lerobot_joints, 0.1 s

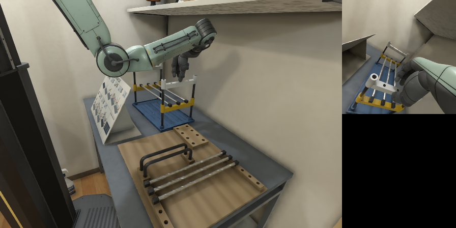R joints -12 20 92 49 -106 -73, 515 256 298, -6 16 -99, -21 96 17, 30, tips 19 32 149, 31 81 150, 8 81 150, -13 48 79. Torso joints 824. Base. Camera 365 -568 524, 13 88 -46, 99 -12 5
{"j1.pos": -12.1, "j2.pos": 19.9, "j3.pos": 92.3, "j4.pos": 49.3, "j5.pos": -106.1, "j6.pos": -72.7, "grip.pos": 26, "thumb_x.pos": 19.0, "thumb_y.pos": 31.6, "thumb_z.pos": 148.8, "index_x.pos": 30.6, "index_y.pos": 81.0, "index_z.pos": 150.4, "middle_x.pos": 8.1, "middle_y.pos": 80.5, "middle_z.pos": 149.9, "ring_x.pos": -13.2, "ring_y.pos": 48.2, "ring_z.pos": 79.3, "t1.pos": 824.0, "forward.pos": 0.0, "left.pos": 0.0, "turn_left.pos": 0.0}

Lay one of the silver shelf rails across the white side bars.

{"j1.pos": -10.0, "j2.pos": 16.6, "j3.pos": 98.1, "j4.pos": 48.1, "j5.pos": -103.2, "j6.pos": -66.1, "grip.pos": 26, "thumb_x.pos": 19.1, "thumb_y.pos": 31.7, "thumb_z.pos": 148.8, "index_x.pos": 30.7, "index_y.pos": 81.4, "index_z.pos": 150.4, "middle_x.pos": 8.0, "middle_y.pos": 80.8, "middle_z.pos": 149.9, "ring_x.pos": -13.3, "ring_y.pos": 48.2, "ring_z.pos": 78.8, "t1.pos": 823.9, "forward.pos": 0.2, "left.pos": 0.0, "turn_left.pos": 0.0}
